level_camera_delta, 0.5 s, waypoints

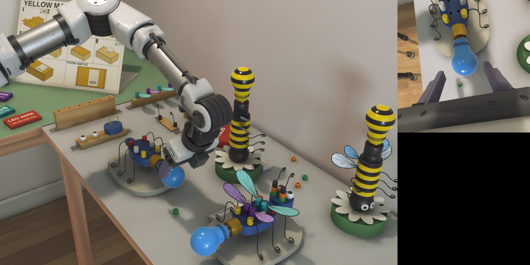R -46 628 898, -33 86 40, 79 2 61, 73. Base. Camera 1493, 0 51 86, 100 0 0

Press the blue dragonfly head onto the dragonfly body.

R499487502499492499500 B500500500
